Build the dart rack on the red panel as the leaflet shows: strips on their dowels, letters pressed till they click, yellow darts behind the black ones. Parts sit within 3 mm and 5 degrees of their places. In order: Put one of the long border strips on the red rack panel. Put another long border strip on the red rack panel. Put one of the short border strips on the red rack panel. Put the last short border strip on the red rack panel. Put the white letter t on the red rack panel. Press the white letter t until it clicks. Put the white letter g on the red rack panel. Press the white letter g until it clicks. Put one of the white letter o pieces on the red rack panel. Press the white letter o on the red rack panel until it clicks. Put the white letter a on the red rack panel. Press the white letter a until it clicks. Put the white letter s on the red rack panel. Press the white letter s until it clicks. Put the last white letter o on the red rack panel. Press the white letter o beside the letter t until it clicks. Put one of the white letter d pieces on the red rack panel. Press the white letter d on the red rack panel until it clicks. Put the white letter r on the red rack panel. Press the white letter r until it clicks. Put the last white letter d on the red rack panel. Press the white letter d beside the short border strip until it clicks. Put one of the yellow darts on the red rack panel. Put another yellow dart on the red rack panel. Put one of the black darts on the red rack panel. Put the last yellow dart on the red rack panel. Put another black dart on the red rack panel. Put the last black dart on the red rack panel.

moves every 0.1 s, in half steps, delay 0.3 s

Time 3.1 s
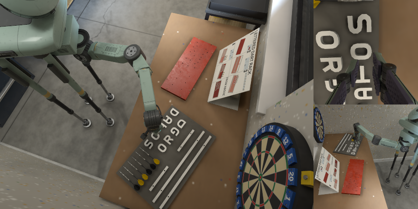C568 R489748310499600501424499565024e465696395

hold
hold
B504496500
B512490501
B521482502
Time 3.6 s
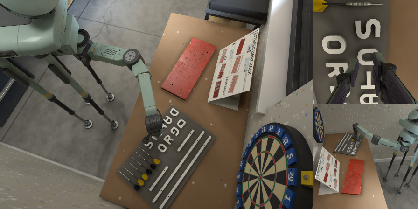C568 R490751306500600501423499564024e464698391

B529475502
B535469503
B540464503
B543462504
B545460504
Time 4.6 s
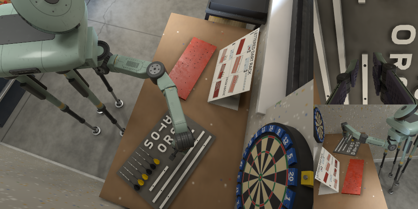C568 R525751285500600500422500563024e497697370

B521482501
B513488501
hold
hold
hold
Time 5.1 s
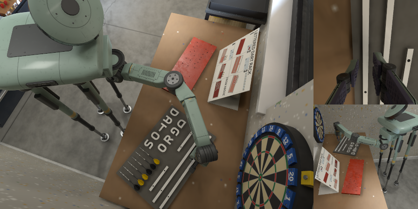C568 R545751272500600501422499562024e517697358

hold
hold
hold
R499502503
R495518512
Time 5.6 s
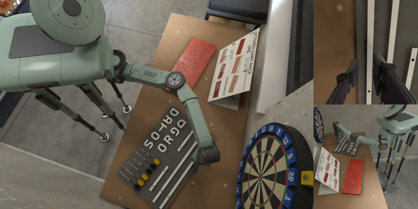C568 R546751272500600500422500562024e518697357

R492534518
R494544515
R498548505
R500544500
R500532500
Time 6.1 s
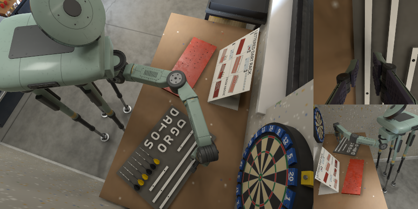C568 R546754273500600500422500562024e520699360

R500516500
R500510500
hold
hold
R500498500500500500483
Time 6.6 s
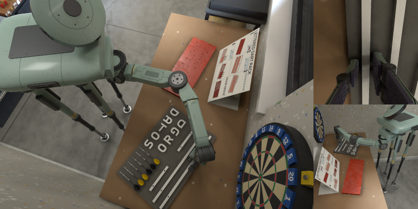C568 R545764275500600500422500562024e521703361

hold
R500500500
hold
hold
hold
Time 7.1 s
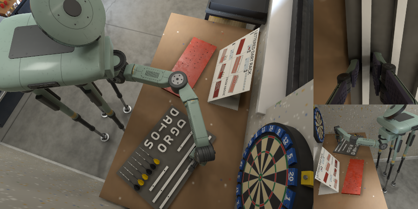C568 R546764275500600500422500562020e521703361

hold
hold
hold
hold
R500480500
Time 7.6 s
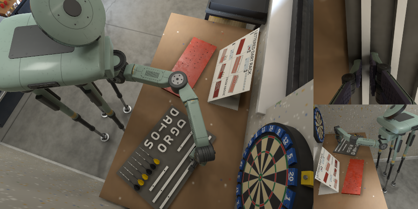C568 R546765274500600500422500562012e521703361

R498458501
R492436511
R481428528500496500500
R457436555500478500500
R433454577500460500500
R417474590501448502500e506462604
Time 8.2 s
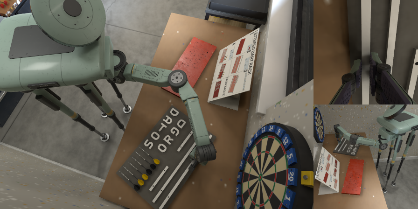C568 R545757275500600500422500562012e521699362

R414488592502442504500e506484599
R416498589502438504500e507506589
R417500586501436502500e504510582
R419500582501436502500e496500577
R424500578502438504500e498508567
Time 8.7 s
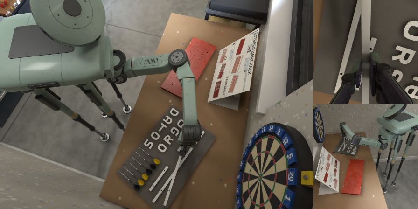C568 R528746295501600500405501531012e522689385

R426500577502436504500e494504565
R431500574501436502500e487494564
R438500574501438502500e489508563
R444500578499438503500e484510568
R453502582499436503500e472494579
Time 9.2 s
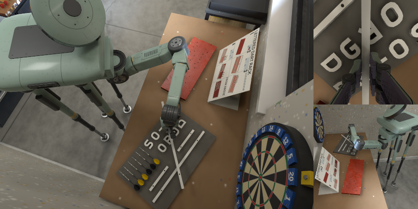C568 R507746316501600500404501474012e521690405

R463500588501436502500e458482586
R476500590501438502500e448486594
R489500593501436502500e439492601
R502500592501436502500e432500605
R515500594501436502500
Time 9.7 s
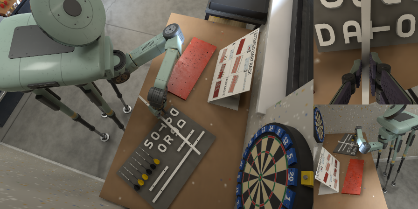C568 R493746338501600500434500425012e515688426

R527500592501438502500
R534500593501436502500
R542500594502436499500
R545500592502438499500
R548500592502438499500
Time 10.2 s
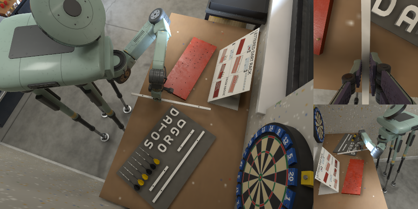C568 R495746362500600500485500401012e495689453

R550500596502438499500e417512545
R552500604502438499500
R551504607502440499500
R550510609502440499500
R548518610502444499500
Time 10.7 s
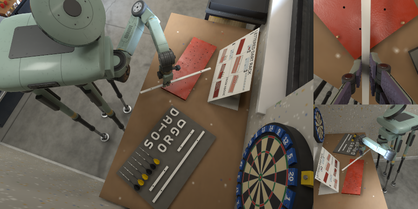C568 R507746387500600500543500410012e471692470

R538530595502456499500
R524540578502466499500
R511540553502482499500
R503534530e482524510
R500522513501500497500e492522507
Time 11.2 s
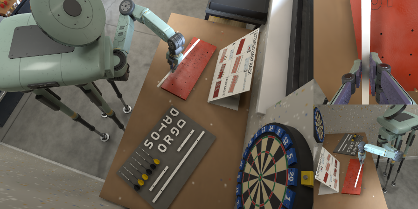C568 R519750415499600499581500442012e453695476

R498512505e495510503
R499504503
hold
hold
R503500501
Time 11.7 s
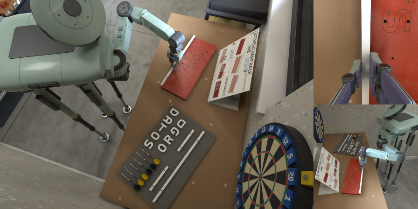C568 R520758423500600500586500449012e448700478

R505504502
R506508503
R505510502
R503510501
R501510502
R501512502
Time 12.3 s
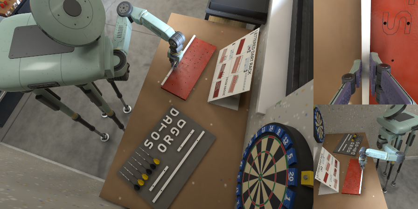C568 R521759424500600500586500449012e449700478

R501512502
R500500500
R501498502
hold
hold
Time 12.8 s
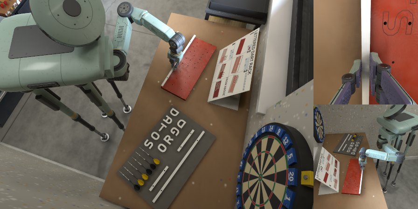C568 R521760424500600500586500449012e449701478

hold
hold
R499492503
R500484504
R501486502
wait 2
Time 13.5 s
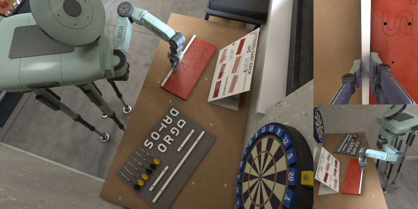C568 R521760424500600500586500449012e449700478

hold
hold
R500504500
R500510500
R499512498
R499512498
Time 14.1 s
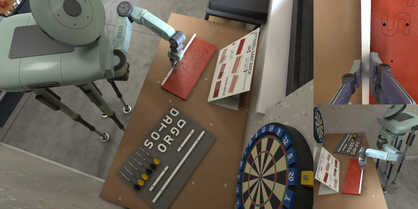C568 R521758424500600500586500449012e449700478

R500510500
R500510500
R500500500
hold
hold
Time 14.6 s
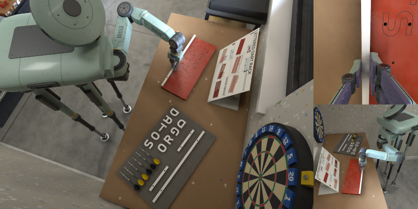C568 R521760424500600500586500449012e449700478

hold
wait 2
R500490500
R502482499
R502486499501500502500
R500496500
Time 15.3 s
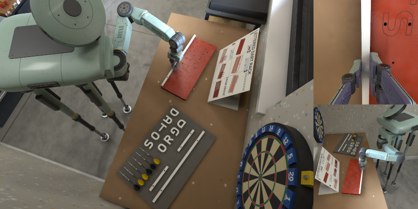C568 R521760424500600500586500449012e449700478

hold
hold
hold
R499502498
R498504496499500498500
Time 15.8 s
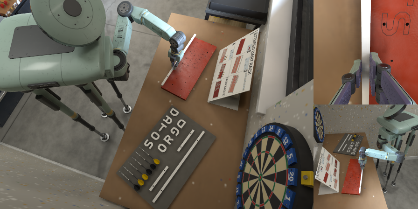C568 R521758424499600500586501449012e449699478

R497508495
R498510496
R500510500
R500510500
R500510500
R500510500
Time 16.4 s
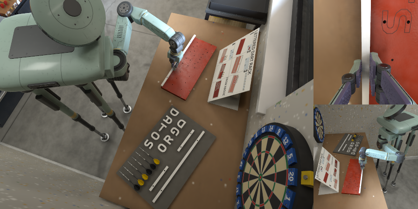C568 R521759423500600500586500449012e449700478

R500510500
R498510501
R498508501500500500512
hold
hold
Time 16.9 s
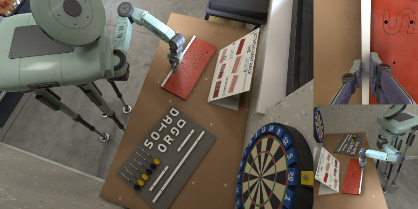C568 R521762423500600500586500448012e449701478

R500500500
hold
hold
hold
hold
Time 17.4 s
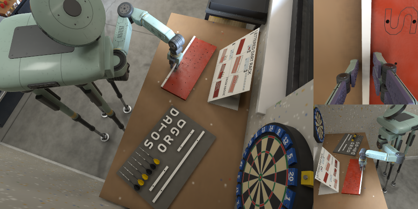C568 R521763423500600500586500448024e449701478

R500480500
R500460496
R498446471
R496448443500502500500
R496464409
R496484384500502500500
R495496373500502500500e600474462
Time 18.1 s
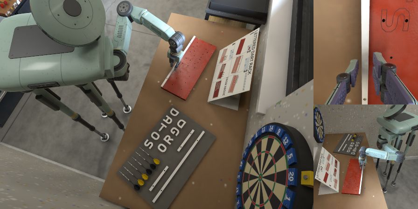C568 R521756421500600500586500449024e450698477

R493500370e616504458
R493500370498502501500e621506446
R494502371498504501500e611488433
R495500369e618502420
R494500367499504498500e615510410
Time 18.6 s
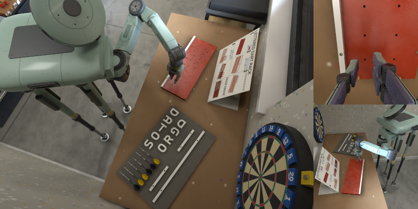C568 R519751392500600501585500447024e472690469

R496500370497504499500e598498399
R495500369e585482388
R495500373498502501500e571482384
R494500371497504499500e570506381
R495500369499504498500e567524375
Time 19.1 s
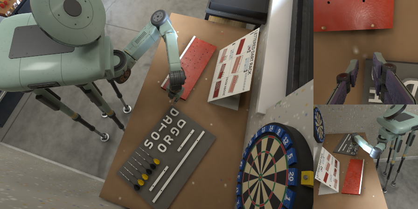C568 R518751357500600501583500444024e502689446

R495502369499504498500e553518371
R494502371e533502373
R494500371497504499500e521500375
R497498372e512506375
R498500369497504499500
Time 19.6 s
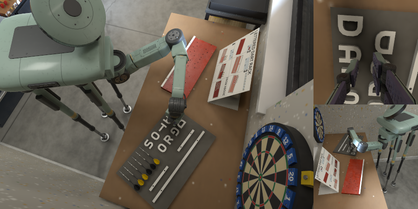C568 R516751323500600501581500442024e520690412

R496502370
R495500369497502499500
R498502374497502499500
R498506374499502498500
R498514387499502498500
